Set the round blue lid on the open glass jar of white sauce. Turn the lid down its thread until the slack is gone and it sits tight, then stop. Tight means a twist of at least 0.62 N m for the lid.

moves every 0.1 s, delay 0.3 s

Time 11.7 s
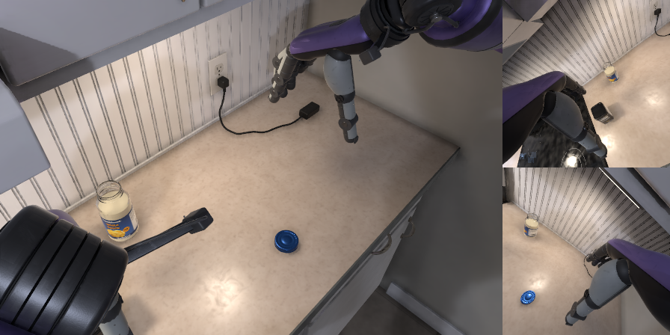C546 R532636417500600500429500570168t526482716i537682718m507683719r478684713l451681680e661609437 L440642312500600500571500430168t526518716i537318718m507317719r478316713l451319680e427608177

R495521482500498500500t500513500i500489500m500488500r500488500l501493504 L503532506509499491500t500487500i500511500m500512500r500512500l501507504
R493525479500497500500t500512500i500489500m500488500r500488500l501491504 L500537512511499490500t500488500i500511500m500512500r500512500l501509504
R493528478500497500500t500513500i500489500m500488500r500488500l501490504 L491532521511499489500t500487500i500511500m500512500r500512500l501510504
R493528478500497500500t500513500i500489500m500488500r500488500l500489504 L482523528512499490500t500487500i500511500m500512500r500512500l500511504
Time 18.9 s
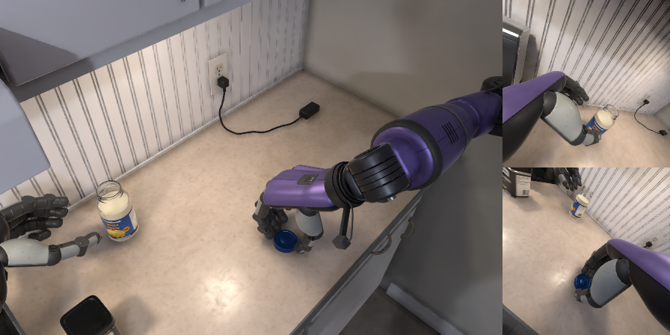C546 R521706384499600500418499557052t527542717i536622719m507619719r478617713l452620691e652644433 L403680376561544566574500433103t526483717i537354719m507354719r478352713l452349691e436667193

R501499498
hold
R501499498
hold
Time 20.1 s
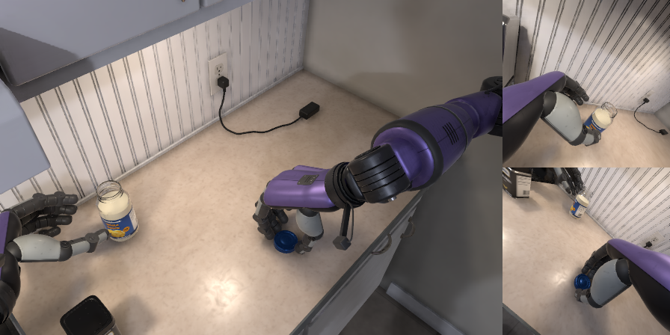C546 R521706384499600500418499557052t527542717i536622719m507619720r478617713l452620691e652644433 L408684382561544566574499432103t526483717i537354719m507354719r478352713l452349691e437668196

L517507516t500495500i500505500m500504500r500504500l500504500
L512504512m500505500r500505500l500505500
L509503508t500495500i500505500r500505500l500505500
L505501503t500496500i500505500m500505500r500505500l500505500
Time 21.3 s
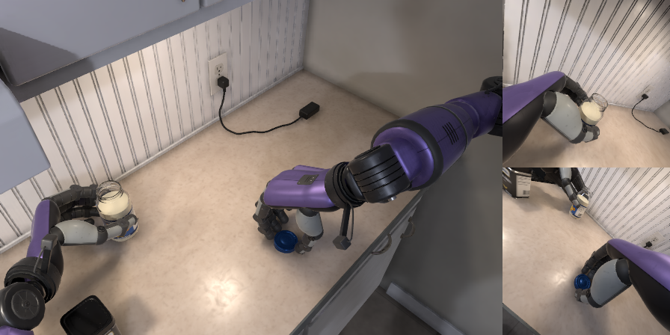C546 R521706384499600500418499557052t526542718i536622719m507619720r478616713l452619691e652644433 L419690394561544566574500433079t526472718i537367719m507366719r478365713l452363691e440671206

L501497498i500504500m500505500r500505500l500505500
Li500504500m499500500r500505500l500505500
Li500505500m500499500r500505500l500505500
L502498499t500498500i501500500m500501500r500505500
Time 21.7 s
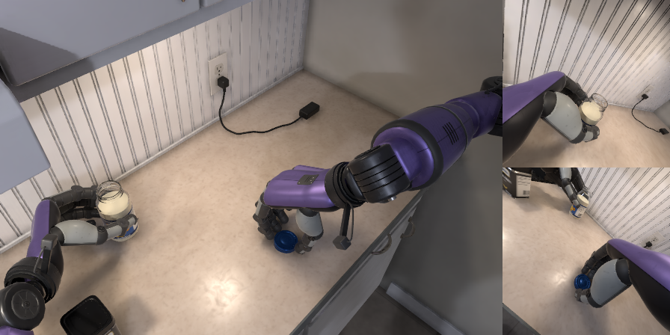C546 R521706384499600500418499557052t526542718i536622719m506619720r478616713l452619691e652644433 L419690394561544566574500433074t526472718i536373719m507372719r478371713l452369691e440671206

Lt501487499i500505499m500504499
Lt502475496i500511497m500508498
Lt502467494i499516496m500509497r500504499
Lr500505499
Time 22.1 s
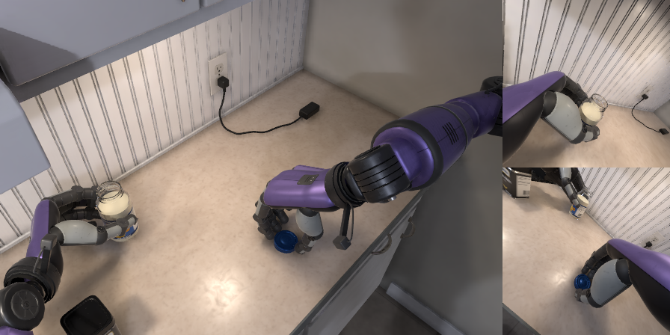C546 R521706384499600500418499557052t526542718i536622719m506619720r478616713l452619691e652644433 L419690394561544566574500433072t526472718i537375720m507372719r478378713l452374691e440671205

Lt502468495i499518497m501511498l500502500
Lt502468494
hold
hold
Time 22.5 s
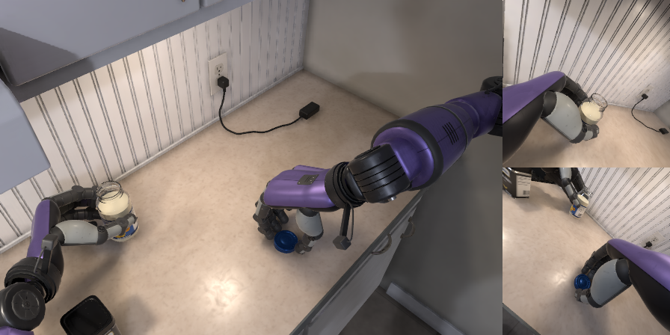C546 R521706384499600500418499557052t526542718i536622719m506619720r478616713l452619691e652644433 L419690394561544566574500433068t526468717i537376719m507373719r478378713l452375691e440671205

R501494499 L502493499500500500500
R501487499 L504487499
R500477499500498500500 L508477500
R499468498500497500500 L513471500
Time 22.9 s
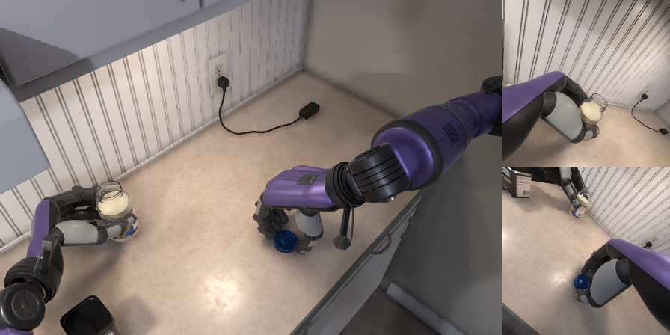C546 R521706384500600500418500557052t526542718i536622719m506619720r478616713l452619691e652644433 L419690394561544566574500433068t526469718i537376719m507374719r478379713l452376691e440671205

R495458499500496500500 L527474502e497490510
R491452500500496499500t498508499i500499500m501493498 L541482504e499494509
R488449501500496499500 L550490506e502501510
R487449501500496500500 L552495504e505507511
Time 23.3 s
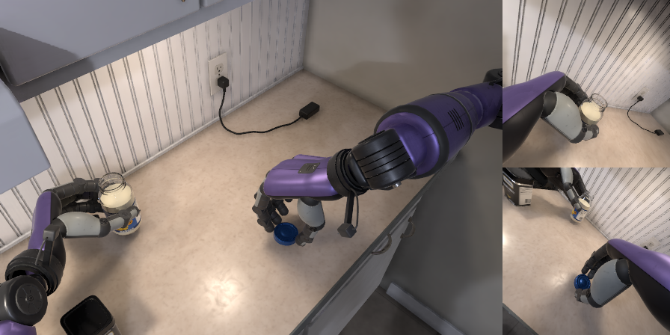C546 R521695384499600500416499554052t526542718i536622719m506619720r478616713l452619691e651640434 L423682395560544567574500433068t526469717i536376720m507373720r478379713l452376691e439669205

R483450502500496500500 L551498499e506511509
R478453502500496501500 L551498495e507514506
R470460502501496501500 L552501490e508516504
R462468504501496502500 L551505488e508516502
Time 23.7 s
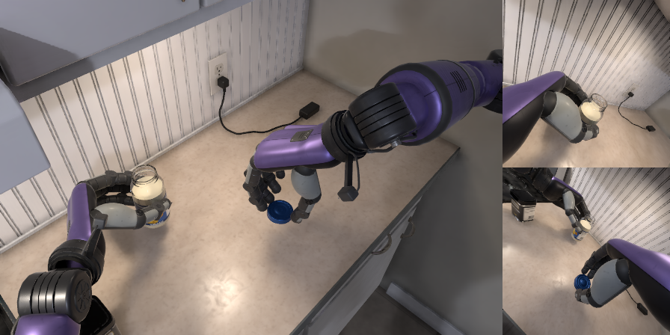C546 R515675385500600500413501549052t525542718i536621719m507619720r478616713l452619691e646628435 L443679397559544568575501434068t526469717i536376720m507374720r478379713l452376691e438667203

R456479505501496502500 L543513490e508515503
R453489506501496502500 L531520494e507513504
R450497507501496503500 L520523497e505508505
R451501507501496504500 L511519498e503503506
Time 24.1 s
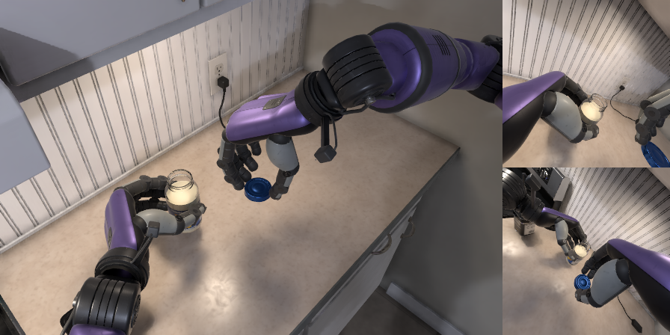C546 R501659387502600500409502542052t525542718i536621719m507619720r478616713l452619691e635619432 L462680393557544569576501435068t526469718i536376720m507374720r478379713l452376691e441675200

R458506505501497505500 L505511498e500499506
R466509504502497505500 L503505498e499497507
R477512503502498505500 L502502498e499497508
R486511502501498505500 Le499497508
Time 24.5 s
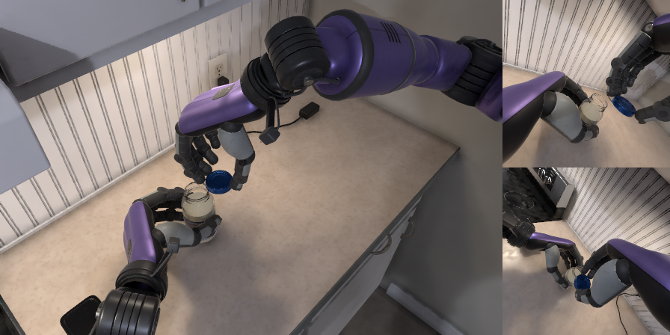C546 R480658390504600499406504535052t525542718i536621719m507619720r478616713l452619691e620616425 L469689392560544567575500433068t526469717i536376720m507374720r478379713l452376691e444682199

R495508501
R499504500
Rt500508498
hold
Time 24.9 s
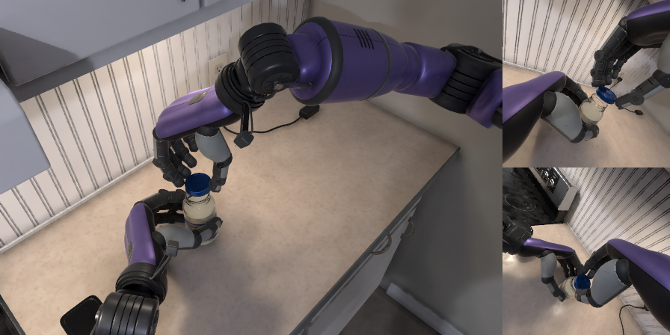C546 R470662391503600499405503531052t525542718i536622719m507619720r478616713l452619691e613618422 L469690392561544567574500433068t526469718i536376720m507374720r478379713l452376691e444682198

hold
R501502498500497501500
R501504497500493501500
R502506498501491501500
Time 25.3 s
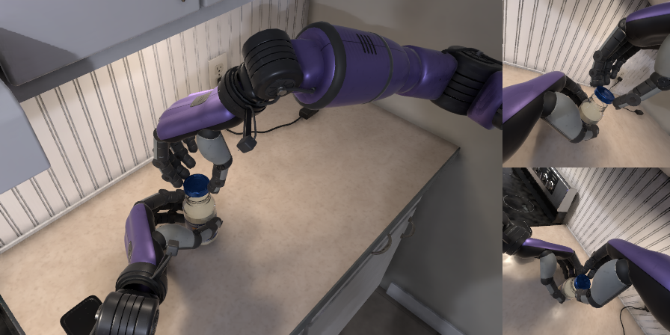C546 R470662391500600500405500531052t526542718i536622719m507619720r478616713l452619691e614619422 L469690392561544566574500433068t526469718i536376720m507374720r478379713l452376691e444682198

R501507499500490501500
R501506499500491500500
R501505499499491500500
R501504499499491500500
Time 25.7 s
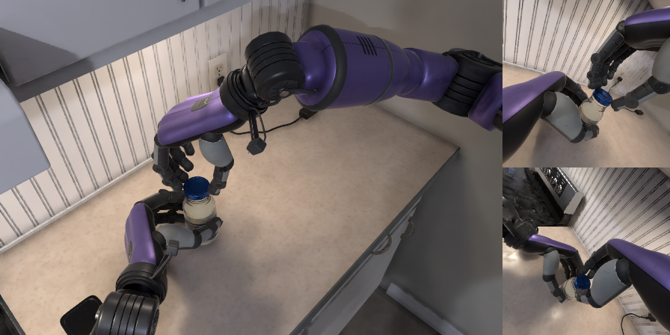C546 R470665391499600501402499521052t526542717i536622719m507619720r478616713l452619691e616621423 L469690392561544566574500433068t526469718i536376720m507374720r478379713l452376691e444682198

R502505499499492501500
R502506499500496501500
R502506499t501509499i500498500m500493498r500499500l500499500
R501507499500500500500
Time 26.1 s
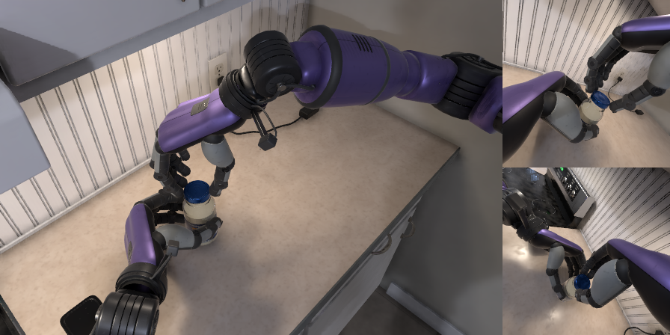C546 R470668391500600500400500506052t526542717i536622719m507619720r478616713l452619691e617624424 L469690392560544566574500433068t526469718i536376720m507374720r478379713l452376691e444682198

R501509499
R501509499
hold
hold
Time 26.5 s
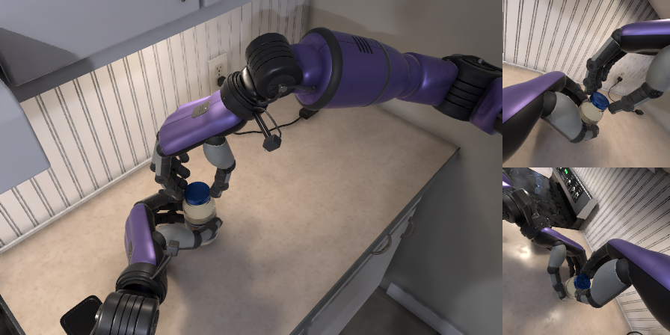C546 R470669391499600500400499504052t526542718i537621719m507618719r478615713l452619691e618625424 L469690392560544566574500433068t526469718i536376720m507374720r478379713l452376691e444682198

hold
R501507499500513500500t500518497i500495499m501492498
R501507499499525500500t501528494i499489498m501489497
R500506498500529500500t502533492i499487497m501487496
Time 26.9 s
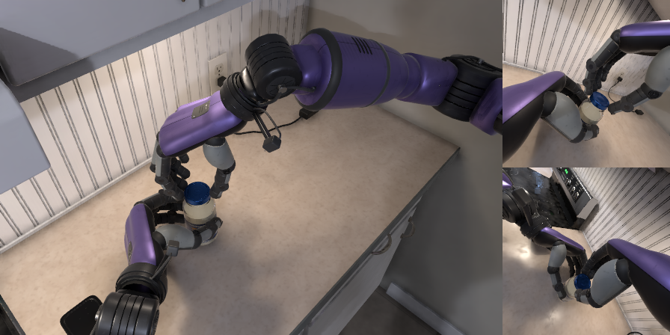C546 R470669391499600501400499504052t526541718i537621719m507618719r478615713l452618691e618625424 L469690392560544566574500433068t526469718i536376720m507374720r478379713l452376691e444682198

R500505499500529499500i499487497r500499500e475500486
R500505499501529499500m501486496e471500483
R500505499501528498500e467497480
R500505499501528498500t503532492e464497477
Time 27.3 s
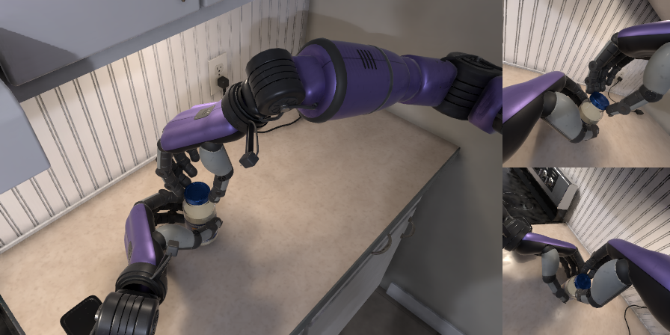C546 R470670391498600500407498538051t525542718i537620719m507618719r478615713l452618691e616623423 L469690392561544566574500432068t526468718i536376720m507374720r478379713l452376691e444682198

R499505499501529498500
R499505499501529498500e464488474
R500505499501528498500e466473474
R500505499502528498500e468461472
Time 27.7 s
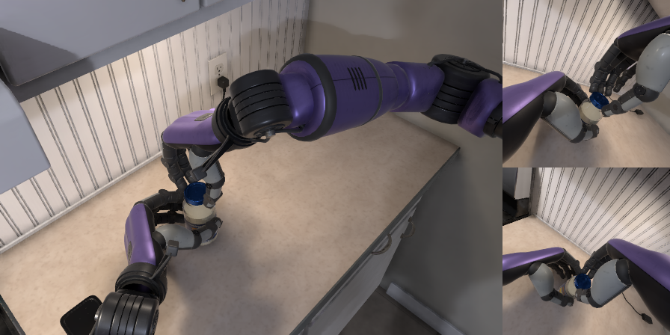C546 R470670391498600499432499573051t525542718i537620719m507618719r478614713l452618691e606621418 L469690392561544566574500432068t526468718i537376720m507373720r478379713l452376691e444681198

R500505500502529498500e467458467 Le500497508
R500504500501529498500e467460463
R500505500501529499500t505532492e466465459 Lt501468494i500517496m500511496
R500504501501528499500e466474457
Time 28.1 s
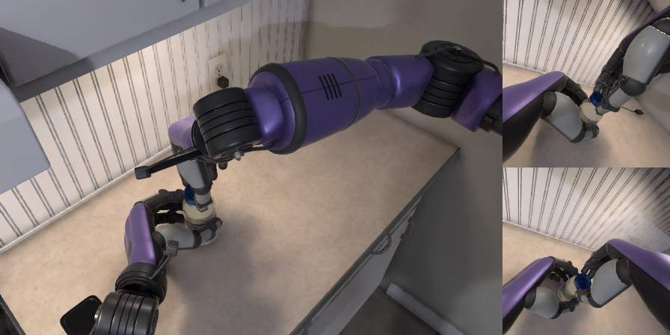C546 R469670391498600500469500595050t525542717i537620719m507618719r478614713l452618691e595609409 L469690392561544566574500432068t526468717i536376720m507373720r478379713l452376691e444681198

R501503501501526498500t504525495i499491498m500489497e467491459
R501503501501516498500t501508498i500497499m500496499
R500503500502504499500t499499500i500501500m500501500r500501500l500501500
R502503499501497500500t499498500i500502500m501502500r500503500l500503500
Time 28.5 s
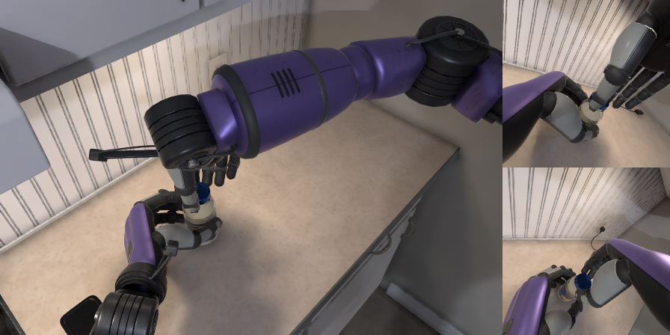C546 R469670391499600499512501599050t526542718i537620719m507618719r478614713l452618691e584592395 L469690392561544566574500432068t526468718i537375720m507373719r478379713l452376691e444681198

R503502499501493501500t500498500i500504500m501504500r500504500l500504500
R503500499501484501500t500497500i500504500m500504500r500505500l500505500
R503498499500474500500t500495500i500506500m500509500r500513500l500512500
R503497499499470500500t501495500m500507500r500511500
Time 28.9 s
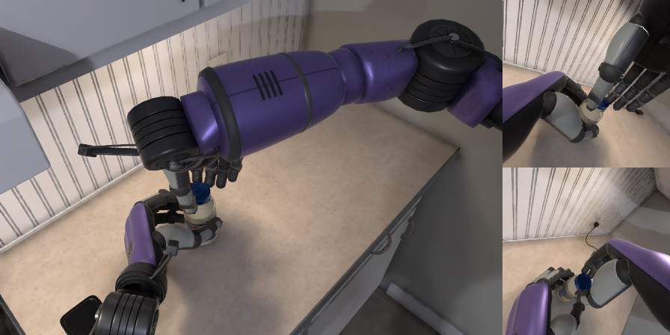C546 R469671391501600500519500598055t525539718i537622719m507620719r478616713l452620691e580591389 L469690392561544566574500433068t526468718i537376719m507374719r478379713l452376691e444681198

R502498499499469501500t501498500m500504500
R501498499499469501500
R502497499498470501500
R502497499498470501500t500501500
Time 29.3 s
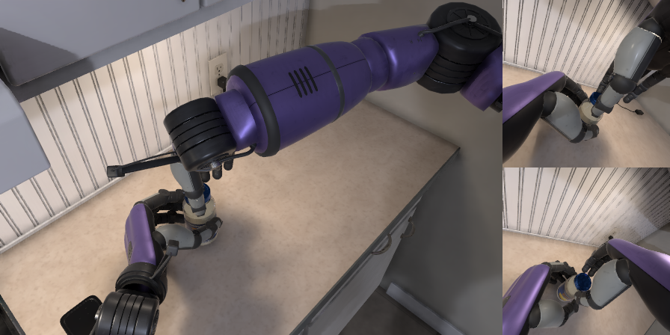C546 R470671392501600501480499598068t526534718i537628719m507629719r478628713l452632692e589588399 L469690392561544566574500433068t526469718i537376719m507374719r478379713l452376691e444681198

R502497499498470501500
R502497499498471502500
R502497500498471502500
R502498500498470502500
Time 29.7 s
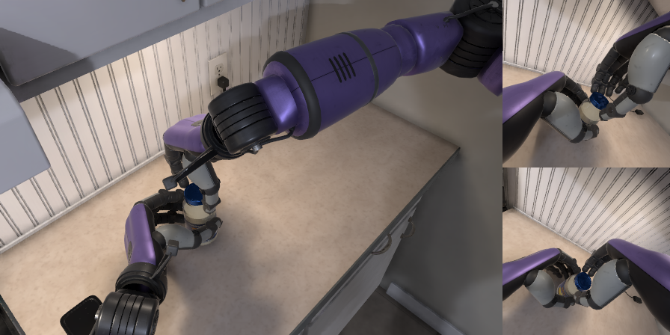C546 R470671391502600502437500578067t526535718i537629719m507629719r478629713l452633691e603587411 L469690392561544566574500433068t526469718i537376719m507374719r478379713l452376691e444681198

R501498500498470502500t500504500i500497500m500496500r500496500l500497500
R501498500498471502500t500505500i500496500m500495500r500495500l500496500
R502498500498474502500t500505500m500495500r500495500
R501498500498483503500t500504500i500496500m500495500r500495500l500496500
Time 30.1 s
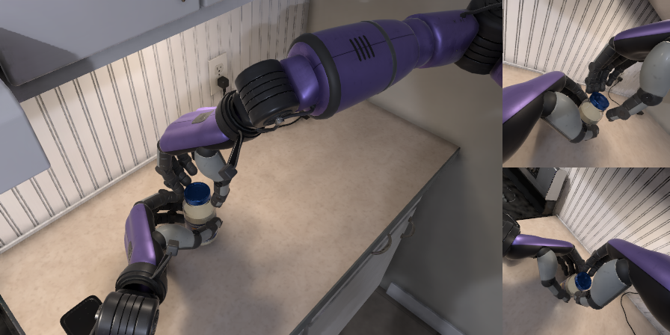C546 R470671391502600502409501542067t526535718i537628719m507628719r478629713l452633691e615591420 L469690392560544566574500433068t526469718i537376719m507374719r478379713l452376691e444681198

R501498500498493502500t500504500i500501500m500495500r500495500l500496500
R501498499498500501500t500504500m500495500r500495500l500495500
R501499499499504501500t500499500i500501500m500499500l500495500
R501499499500513501500t501509498i500494499m500497499
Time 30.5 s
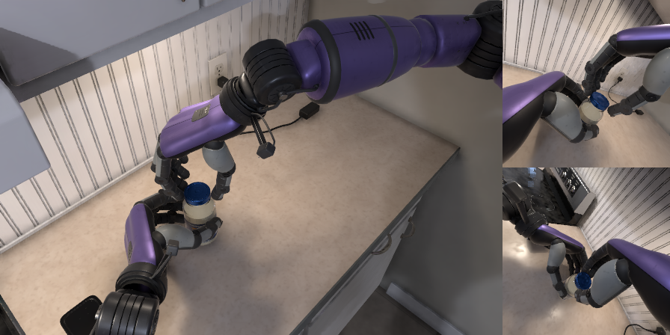C546 R470671391500600501400500509056t526541718i537625719m507622719r478622713l452628691e622597424 L469690392560544566574500433068t526469718i537376719m507374719r478379713l452376691e444681198

R501499498500523501500t502521495i500488498m500495498
R500498497500527500500t503531492i500484497m500492497
R500498497501527499500i499485497m500492497
R500498498501527499500i499483497m500490497r500499500l500498500
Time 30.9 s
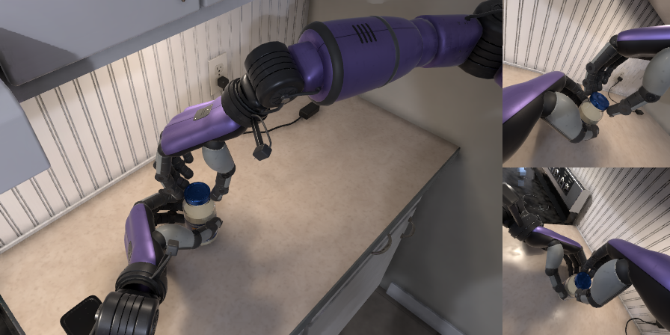C546 R470671392499600500402499521053t526543717i537624719m507620720r478618713l452622691e622597425 L469690392561544566574500433068t526469718i537376719m507374719r478379713l452376691e444681198

R500498498501528498500
R499498498502528498500
R499498498502527498500
R499498498502527497500
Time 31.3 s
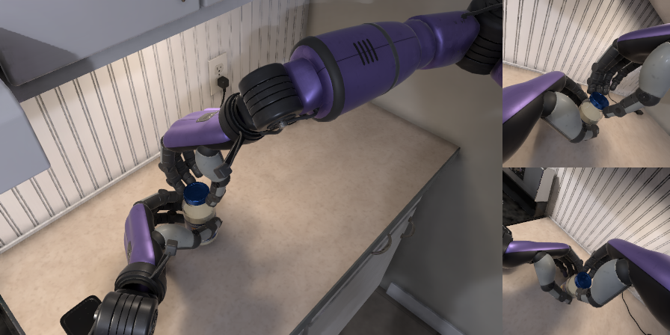C546 R470671391498600499420499560050t526545717i537624719m507620719r478618713l452621691e616592420 L469690392561544566574500432068t526468718i537376719m507374719r478379713l452376691e444681198

R500498499501527497500
R499498499501527498500
R499498499501527498500
R500498499502527498500
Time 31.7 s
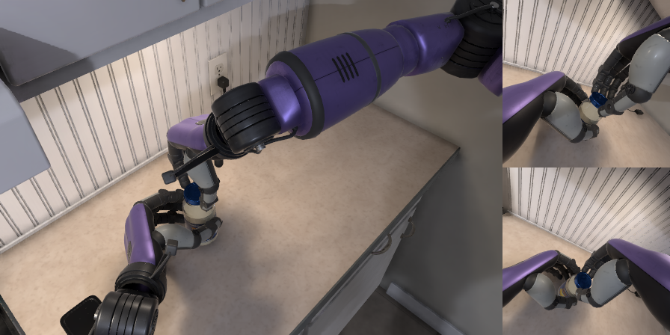C546 R470671391498600499451500587050t526545717i537624719m506619719r478617713l452620691e604588412 L469690392561544566574500432068t527468718i537376719m507374719r478379713l452376691e444681198

R500498499502527498500
R500498499501527498500
R500498499501526498500t503523495i499487498m501493498
R500498499501516499500t501509498i500495499m500497499
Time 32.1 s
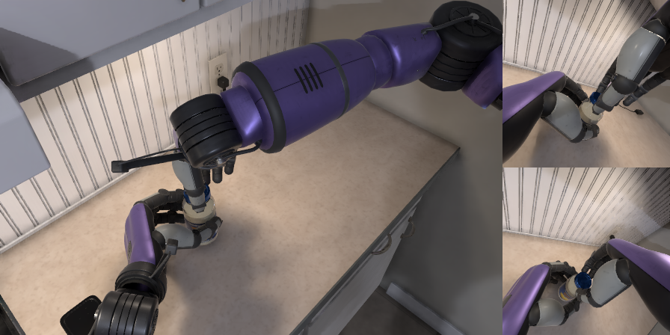C546 R470671391499600500491500600050t525545717i537623719m506619719r478617713l452620691e591588401 L469690392561544566574499432068t527468718i537375719m507373719r478379713l452376691e444681198

Rt500499500i500501500m500501500r500501500l500501500 Lt499469494m500511497r501504499
R502498499501497500500t500498500i500502500m500502500r500502500l500502500
R503498499501494500500t501498500i500504500m500503500r500504500l500504500e500496498
R502498499500485500500t501497500i500504500m500504500r500505500l500505500e509487506
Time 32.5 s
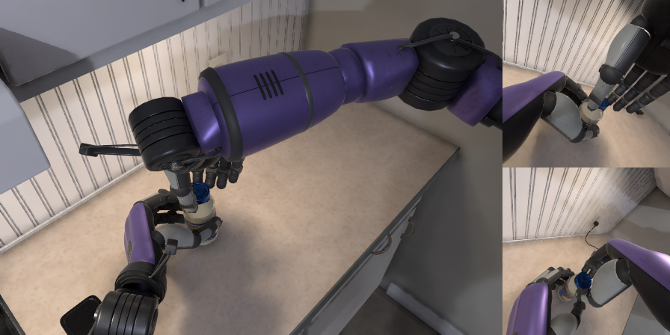C546 R469671391500600500521500598051t525544717i537624719m507620719r478617713l452620691e581590390 L469690392561544566574499432068t527468718i537375719m507374719r478379713l452376691e444681199

R501498499500475500500t501494500i500504500m500507500r500510500l500511500
R503498500499470500500t500493500i500501500
R503498500499469500500t500495500e527512532
R501498499499469500500t500499500
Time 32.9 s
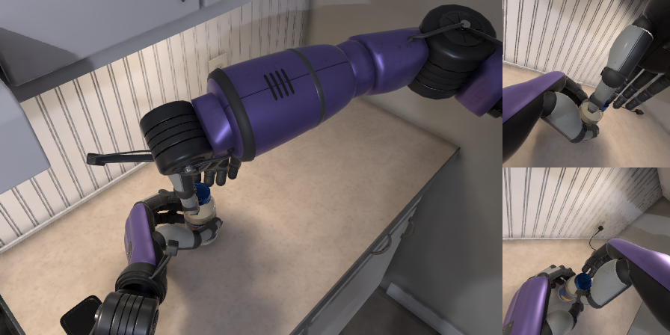C546 R470671391500600501505499600060t526539717i537628719m507624719r478622713l452625692e583586392 L469690391561544566574500433068t526469718i537376719m507374719r479379712l452376691e444681198

R501499498498470500500
R501498499498470501500
R502498499498470502500
R502498499498470502500
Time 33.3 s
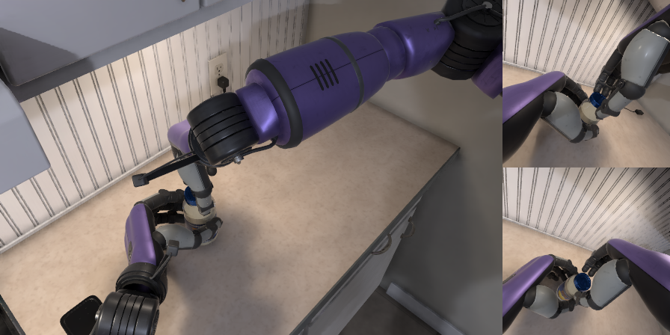C546 R470671391502600502458499591068t526534717i537629719m507628719r478629713l452633691e596584404 L469690392561544566574500433068t526469718i537376719m507374719r479379712l452376691e444681198

R502499499498470502500
R502499500498470502500
R502499500498471502500t500502500i500498500m500498500r500498500l500498500
R501498500498471502500t501504500m500499500
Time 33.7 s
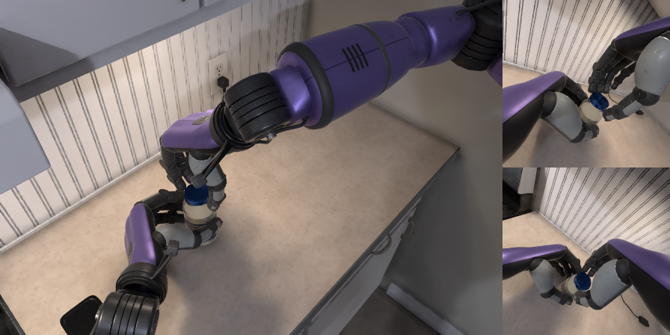C546 R470671391501600502422500563067t526535717i537629719m507628719r478629713l452633691e610586415 L469690392560544566574500433068t526469718i537376719m507374719r479379712l452376691e444681198

R501499500498472501500t500502500m500499500l500499500e509523510
R500498501498482502500t500504500i500498500m500499500e503515505
Rt500499500i499500500
R501498499498501502500i500501500
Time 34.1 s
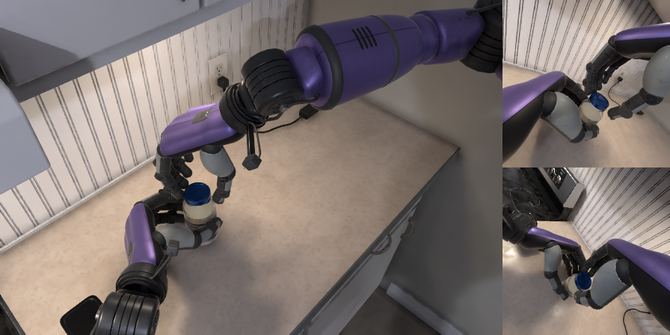C546 R471671391501600502402501521063t526538717i537627719m507627719r478628713l451631691e620592422 L469690392560544566574500433068t526469718i537376719m507374719r479379712l452376691e444681198

Ri500501500
hold
Rt500502500i500496500m500496500r500497500l500498500
R501499498500499500500t500504500i500495500m500495500r500495500l500496500
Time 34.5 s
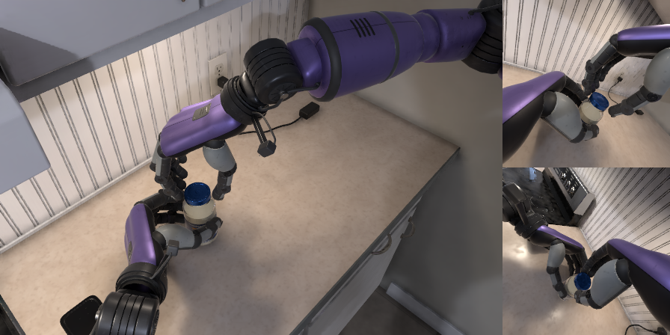C546 R470671391500600500401500510063t526537717i537627719m507626719r478627713l451632691e623594424 L469690392560544566574500433068t526469718i537376719m507374719r479379712l452376691e444681198

R501500498500498500500i500495500m500495500
R500500498500500500500t500504500i500499500m500495500r500495500l500496500
R501499498500503500500t500499500m500495500r500495500l500495500
R501499498500512500500i500499500m501500500r500495500l500495500
